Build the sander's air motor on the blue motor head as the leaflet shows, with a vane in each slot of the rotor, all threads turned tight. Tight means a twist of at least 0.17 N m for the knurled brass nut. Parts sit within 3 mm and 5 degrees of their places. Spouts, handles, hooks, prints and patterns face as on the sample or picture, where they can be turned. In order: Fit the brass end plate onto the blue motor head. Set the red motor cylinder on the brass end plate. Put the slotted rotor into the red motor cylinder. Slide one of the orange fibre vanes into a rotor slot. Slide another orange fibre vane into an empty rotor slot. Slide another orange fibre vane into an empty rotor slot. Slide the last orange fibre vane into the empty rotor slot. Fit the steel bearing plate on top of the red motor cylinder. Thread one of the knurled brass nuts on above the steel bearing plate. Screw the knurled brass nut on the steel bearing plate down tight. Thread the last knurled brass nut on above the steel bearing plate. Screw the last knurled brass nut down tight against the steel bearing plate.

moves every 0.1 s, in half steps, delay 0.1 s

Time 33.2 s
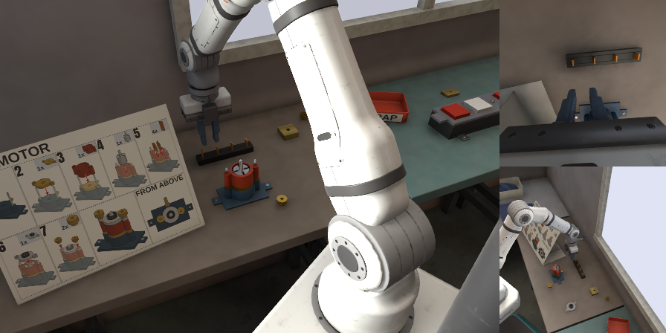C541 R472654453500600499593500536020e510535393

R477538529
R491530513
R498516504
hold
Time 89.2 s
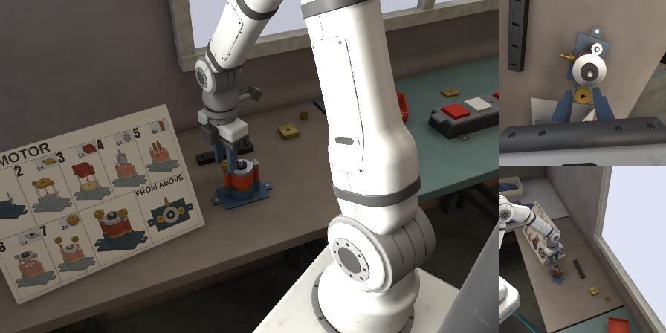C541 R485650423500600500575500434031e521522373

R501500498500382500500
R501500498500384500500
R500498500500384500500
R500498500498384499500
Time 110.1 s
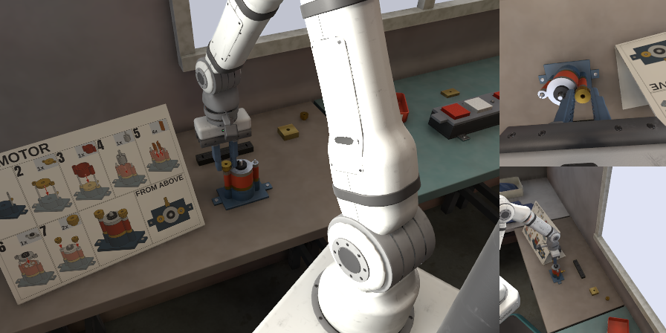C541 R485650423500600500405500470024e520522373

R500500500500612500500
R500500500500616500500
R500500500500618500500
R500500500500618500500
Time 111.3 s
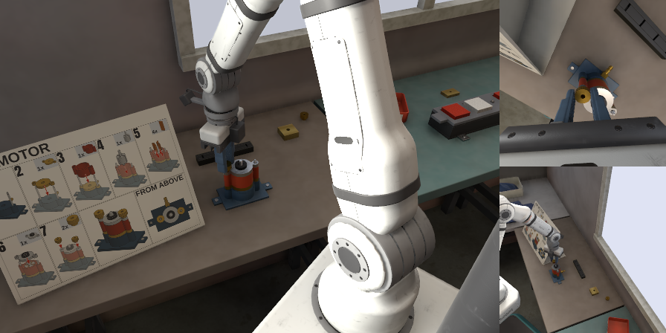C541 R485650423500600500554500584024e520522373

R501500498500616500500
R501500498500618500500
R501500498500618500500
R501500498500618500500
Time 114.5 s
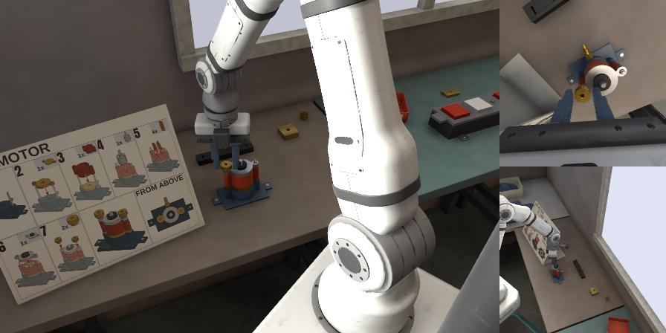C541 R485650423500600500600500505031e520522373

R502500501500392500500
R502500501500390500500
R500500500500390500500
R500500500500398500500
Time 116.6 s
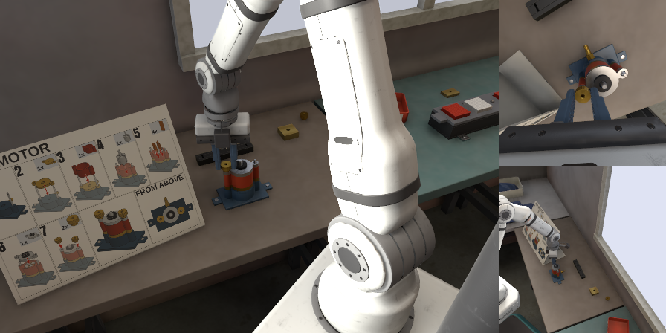C541 R485650423500600500600500493024e520522373

hold
hold
R502500501500502500510
R502500501500502500508
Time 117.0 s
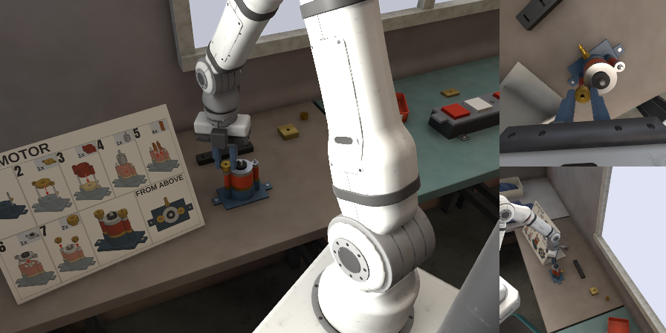C541 R485650423500600500598500483023e520522373

hold
hold
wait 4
R500486500
R502474501
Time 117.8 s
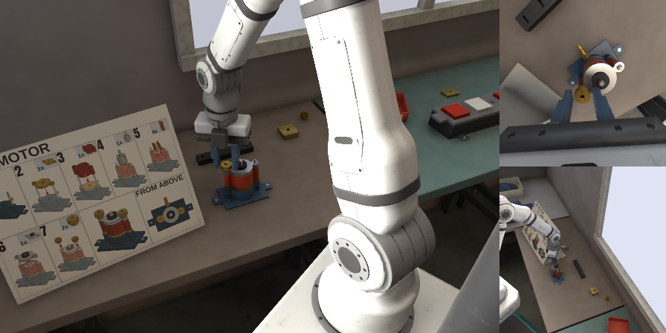C541 R485650423500600500598500482031e520522373

R508468511502498501500
R518474526502494501500
R533484552502490501500
R548494574504486500500
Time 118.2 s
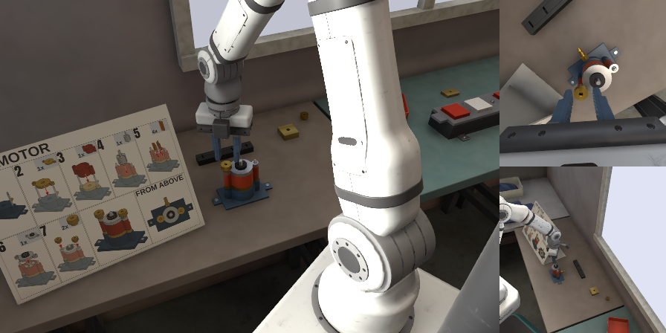C541 R486645426499600500599501484031e523520371

R563504594504484500500
R569510604506482501500
R571516607506480501500
R571518607506480501500
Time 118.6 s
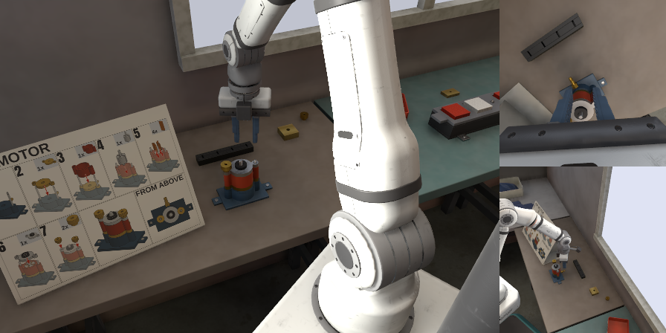C541 R498645444498600503600502495031e526523380

R571520607507480499500
R572522610507480499500
R570526609507480499500
R571528607507480499500
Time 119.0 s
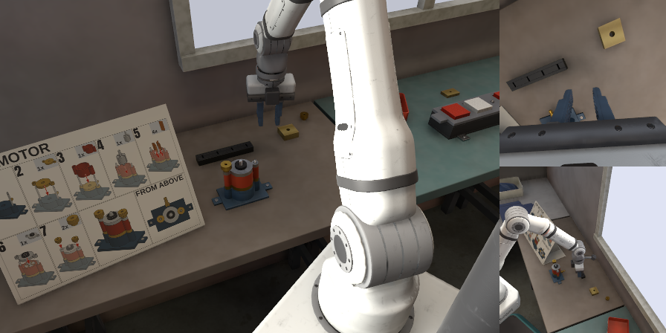C541 R512649466497600507600503509031e531530393

R571530607507480499500
R569530606507480499500
R567534603507482499500
R562540595507484499500
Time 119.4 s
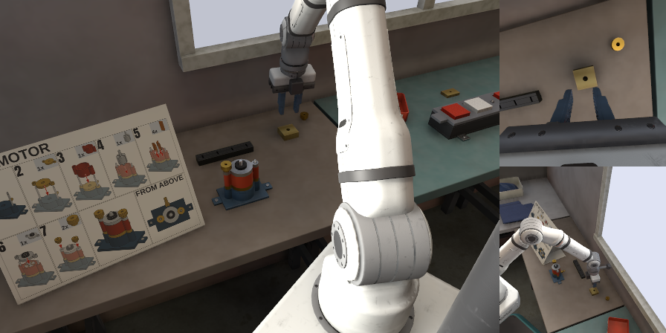C541 R527655488495599510597502523031e537540408

R553542582507486499500
R541544563507488499500
R524538540
R512532520503496499500
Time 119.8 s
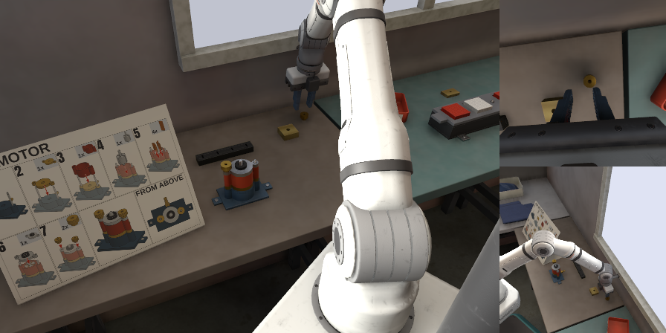C541 R538664505494599514594501533031e543553420

R503518506
hold
hold
hold
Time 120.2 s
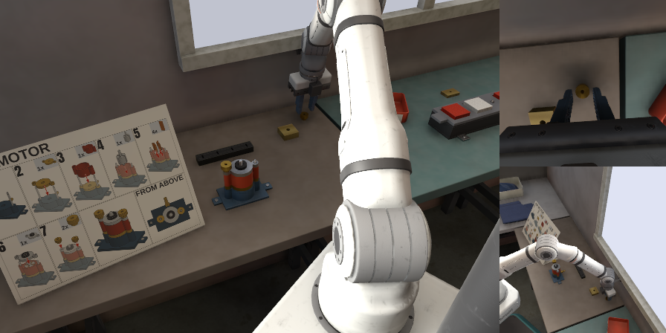C541 R539668507494599515594500535031e544557422

R499512502500500500506
R499522502
R500526500
R500520500
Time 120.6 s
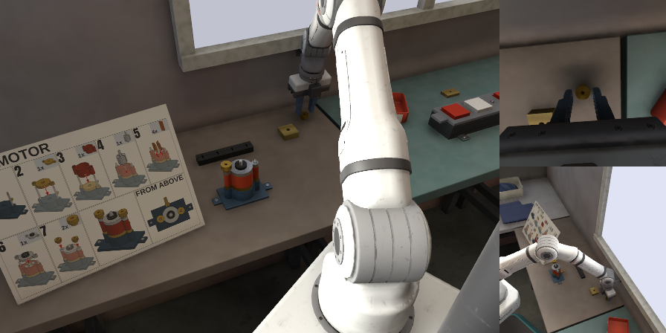C541 R539670507494599514594500535035e543558423

R501514498
R500506500
hold
hold
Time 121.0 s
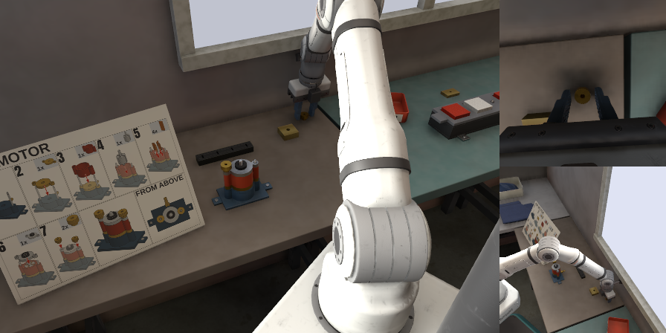C541 R539673507494599515594500535037e543559424

hold
hold
R500498500500500500463
hold
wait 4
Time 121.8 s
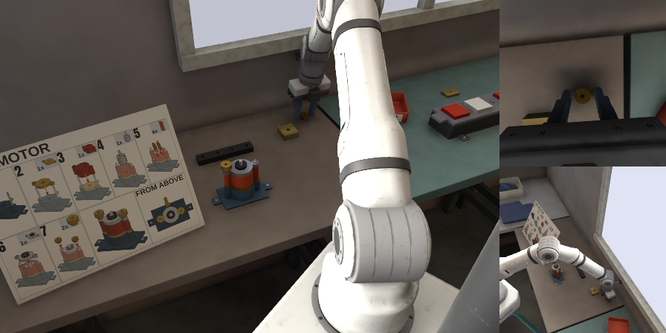C541 R539673507494599515594500535037e543559424

hold
hold
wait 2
R499492497
R499478497500498500500
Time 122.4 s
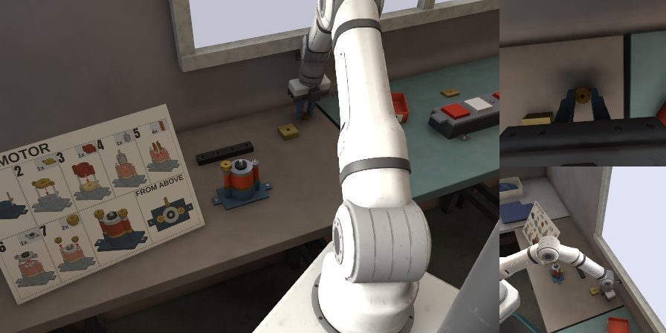C541 R539673507494599515594500535024e543559424

R496462491499490497500
R489450478497478496500
R483444465498464495500
R476446453497450494500
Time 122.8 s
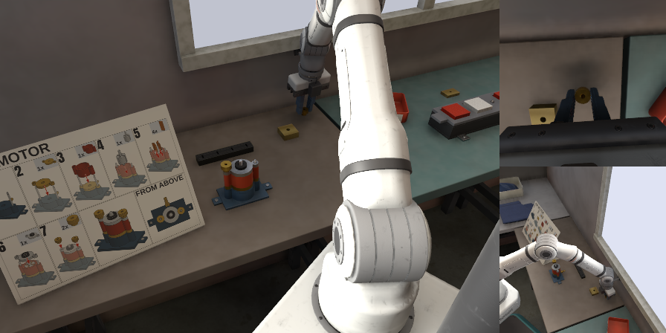C541 R538667505495599514591499542024e543555421

R469450440496438491500
R464454428494426490500
R460456419494416490500
R459458413493408492500
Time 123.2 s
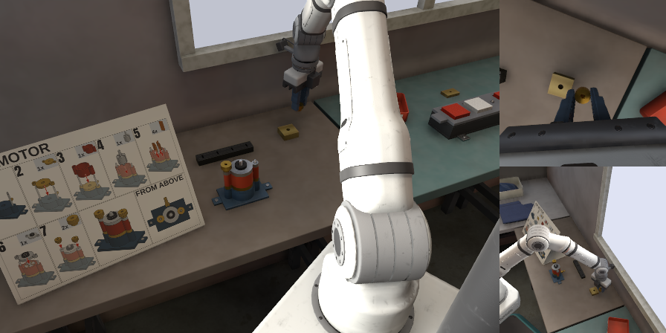C541 R532656494496599509565496576024e540544412

R456464410492404493500
R455468407491402495500
R453470406491402495500
R452472408492402498500
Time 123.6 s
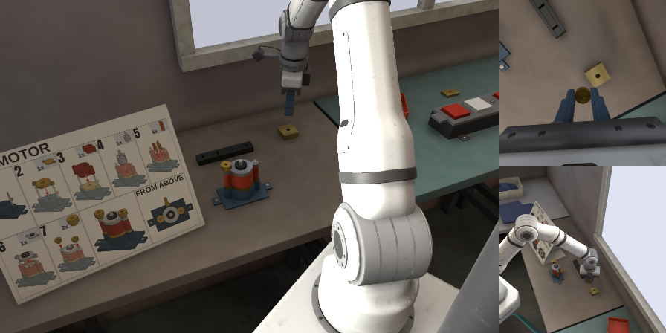C541 R523649475497600502504498600024e536534400

R452474408491400500500
R455478407490400501500
R455480407489402503500
R455484407490402506500
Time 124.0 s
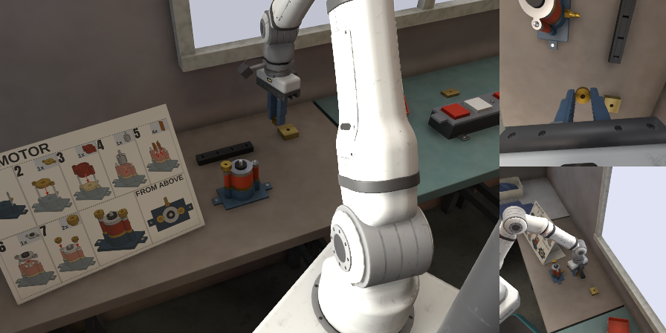C541 R514643456499600495438503578024e532526388

R456490414489406508500
R461498422489416508500
R468506434492430507500
R474514447493444508500
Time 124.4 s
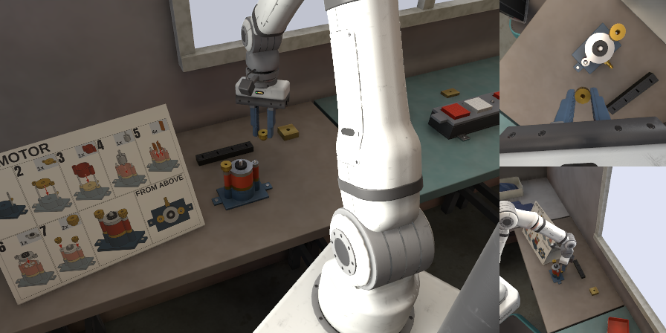C541 R505641438500599488403503524024e529522379

R482522463494460506500
R488528480496478503500
R495522493499490502500
hold
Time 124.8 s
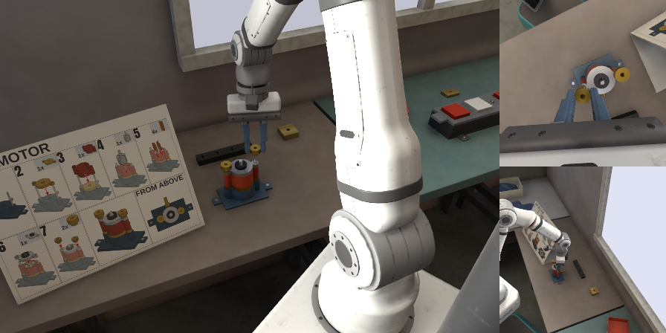C541 R501645430501599485400500494024e527522378

R501502498
hold
hold
R500504500
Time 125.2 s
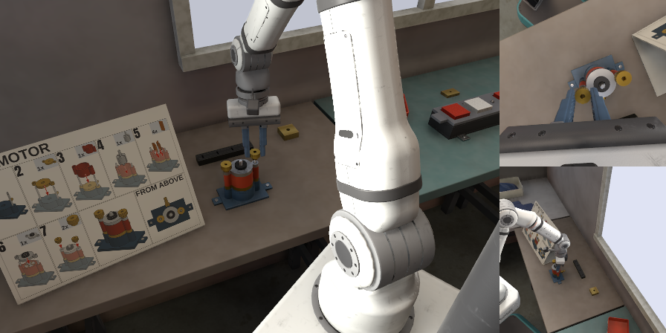C541 R501647429501599485400499492024e527522379

R500510500
R500516500
R500514500
R500508500
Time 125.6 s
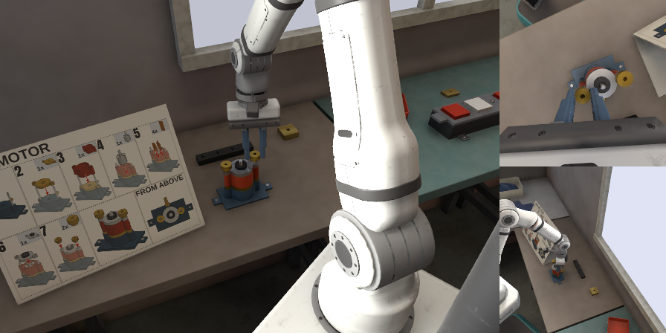C541 R501649429501599485400500492024e526523380

R500506500
hold
hold
R500506500500542500500
R498506499500582500500
